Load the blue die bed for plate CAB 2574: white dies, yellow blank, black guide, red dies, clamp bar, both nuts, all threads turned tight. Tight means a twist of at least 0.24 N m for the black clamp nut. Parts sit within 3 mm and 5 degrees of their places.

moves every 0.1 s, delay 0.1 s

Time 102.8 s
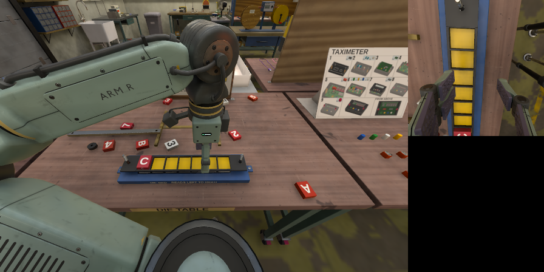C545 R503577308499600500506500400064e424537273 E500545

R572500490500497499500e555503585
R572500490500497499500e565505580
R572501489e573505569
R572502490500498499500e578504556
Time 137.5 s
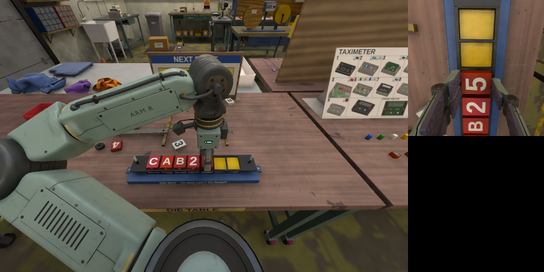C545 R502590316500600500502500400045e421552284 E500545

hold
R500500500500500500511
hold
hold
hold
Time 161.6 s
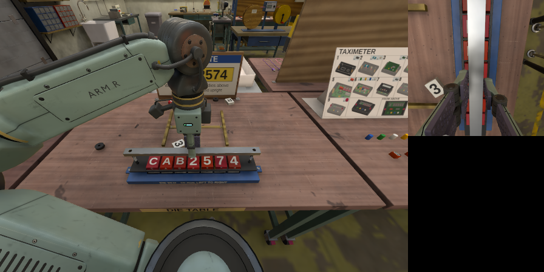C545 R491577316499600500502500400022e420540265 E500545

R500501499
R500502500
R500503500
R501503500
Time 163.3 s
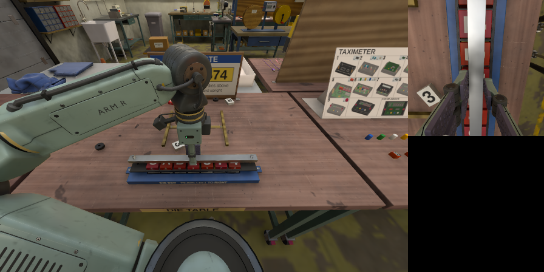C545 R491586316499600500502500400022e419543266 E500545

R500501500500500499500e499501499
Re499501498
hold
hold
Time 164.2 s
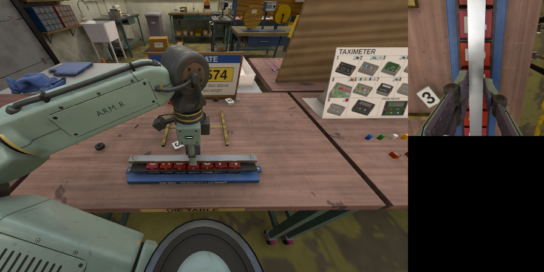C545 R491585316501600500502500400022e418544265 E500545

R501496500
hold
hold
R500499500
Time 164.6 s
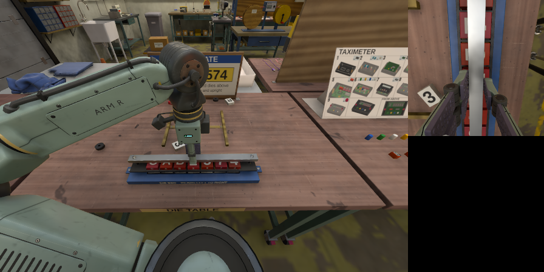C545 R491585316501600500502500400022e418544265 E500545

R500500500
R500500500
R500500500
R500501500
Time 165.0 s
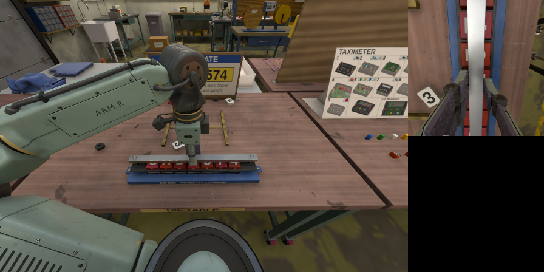C545 R491585316502600500502500400022e418545265 E500545

R500502500
R500503500
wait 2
R499502500
R499499500
R499497499
R499495499
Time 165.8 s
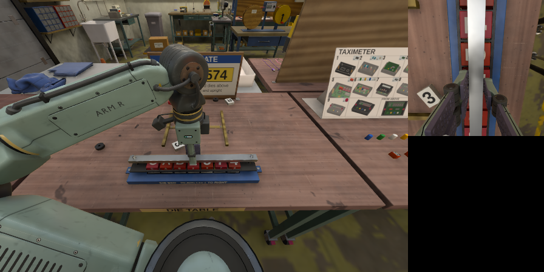C545 R491585316502600500502500400022e418545265 E500545

hold
hold
hold
R501498500
R501499500
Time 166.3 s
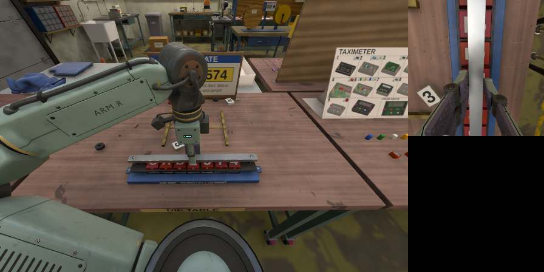C545 R491585316502600500502500400022e418545265 E500545

R500500500
R500501500
R500502500e500499499
R500502500e500499499
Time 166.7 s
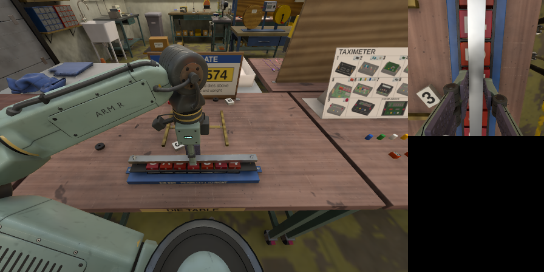C545 R491586316502600500502500400022e418545265 E500545

R500501500e500499499
Re501499500
hold
hold
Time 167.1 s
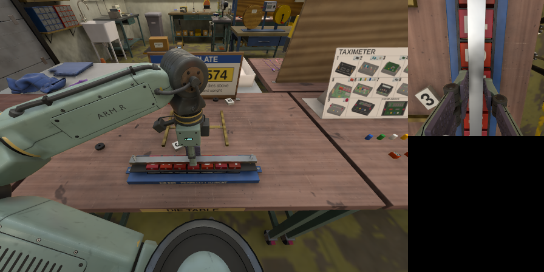C545 R491587316501600500502500400022e418545265 E500545

R500499500500500500510
hold
hold
hold
R500500499500500500517
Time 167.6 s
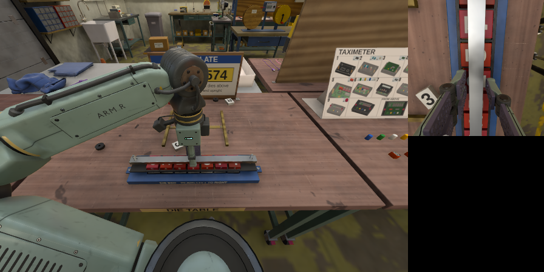C545 R491587316502600500502500400032e418545265 E500545

R500494499
R499488500500499500500
R495487502500495500500
R489491503500489500500
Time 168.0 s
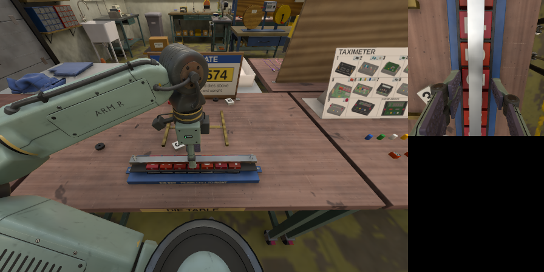C545 R491584316502600500502500400049e418544265 E500545

R475495507500478500500e499493476
R459498510500466500500e499495467
R444499514500457500500e495506468
R436500517500454500500e494510472
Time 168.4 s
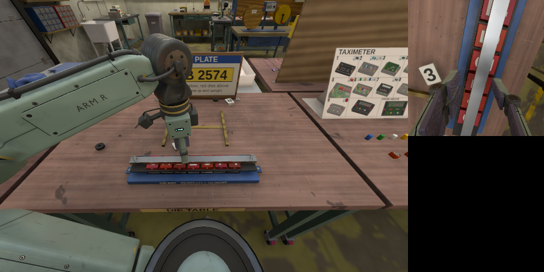C545 R482582318502600501531500405049e418542257 E500545

R432500518500454501500e498503474
R430500518500453501500e503494476
R431500518500453501500e502497486
R430500519500452501500e499503496
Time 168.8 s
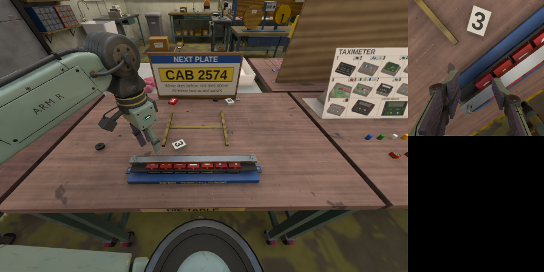C545 R455582325501600501582499443049e417544246 E500545

R430500519500452501500
R432500518500453501500
R432501518500453502500
R434505518500454502500e498504517
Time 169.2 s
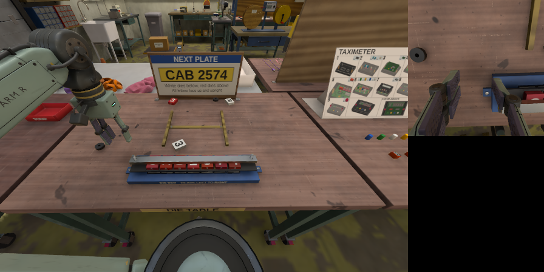C545 R427582332501600500600499506049e416544245 E500545

R443515516500458501500e495512517
R455524513500463501500
R470525509500473501500
R485518505500485501500
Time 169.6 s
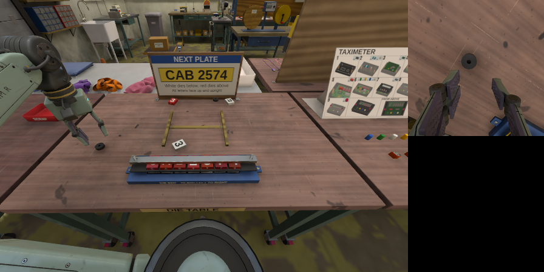C545 R403587338501600500579499562049e415548252 E500545

R495509503
R499503502501499501500
hold
R501500500
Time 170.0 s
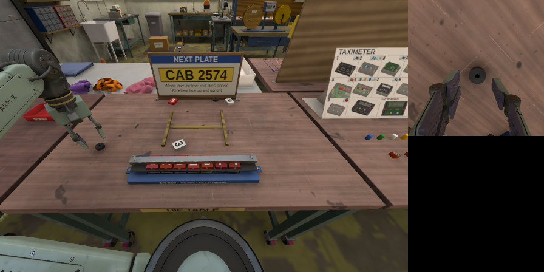C545 R399592340501600500570500572049e414550253 E500545

R501501500
R501506500
R501512501
R501516501
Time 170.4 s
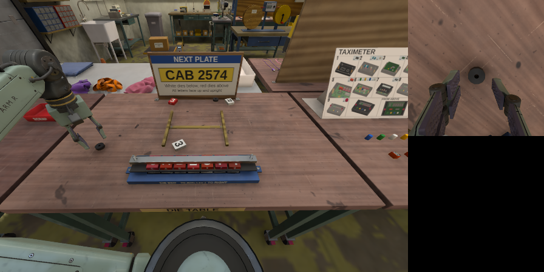C545 R399593340500600500570500572049e414550252 E500545

R501516501
R500513500e499503498
R500509500500500500472
R500506499
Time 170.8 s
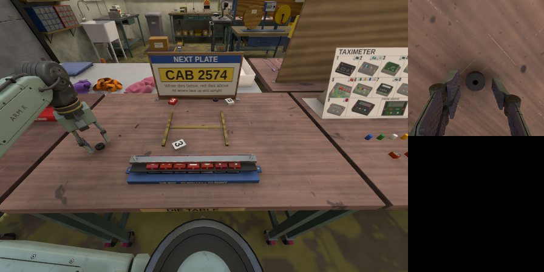C545 R400599340500600500570500572049e413553252 E500545

hold
hold
hold
hold
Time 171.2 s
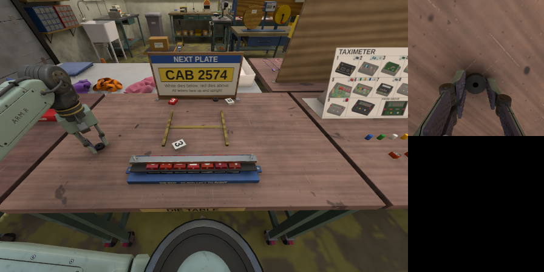C545 R399600340500600500570500572030e413553251 E500545

R500496501
R500489500500499500500
R502474499500497500500
R505460497500493500500e508478502
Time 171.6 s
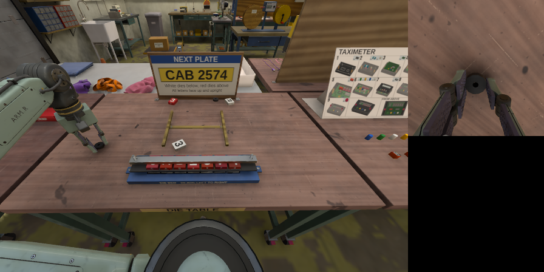C545 R400599340500600500570500572030e413553252 E500545

R515450493500483500500e510474498
R526446487500472500500e508479494
R538449480500462500500e504490490
R547455475499457499500e501497489
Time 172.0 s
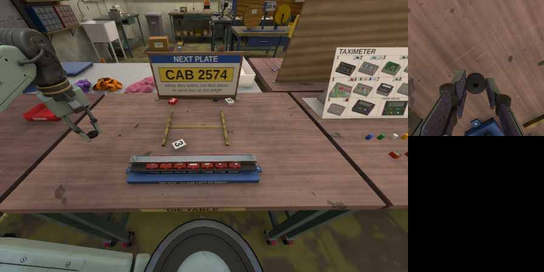C545 R405580337500600501552500586030e417544251 E500545

R554470472499455499500e500500486
R556484471499454499500e501499483
R555495471499454499500e501500482
R553498472500454499500e501501485
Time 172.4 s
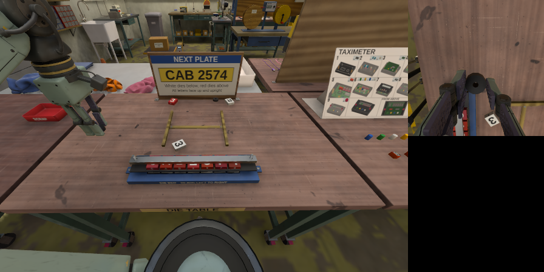C545 R426566326499600501492499600030e417543244 E500545

R544501477500458499500e500502489
R534502483500464498500e501499492
R521504489499475498500e502497493
R511506494499486499500
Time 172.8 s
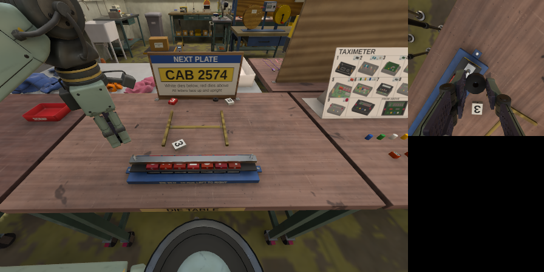C545 R444566317499600501438499579030e418542239 E500545

R504505498
hold
hold
hold
hold
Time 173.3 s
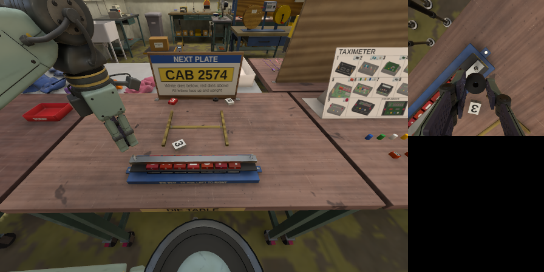C545 R447567315500600500429500570030e418542238 E500545

R500506500
R500512501
R500517501e500502493
R500519501e500501492
R500517500
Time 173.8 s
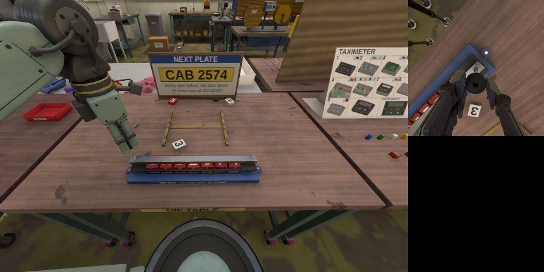C545 R447571316500600500429500570030e418543237 E500545

R500515500
R500512500e500502495
R499508500e503496494
Re503495495
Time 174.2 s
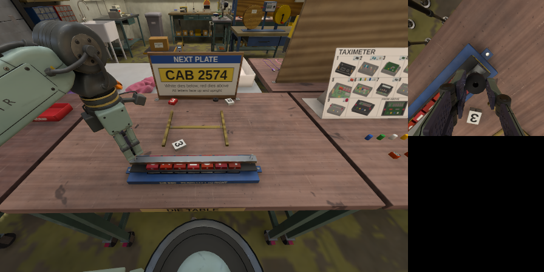C545 R447578316500600500429500570030e418544235 E500545

R500500500
hold
hold
R500501500
hold
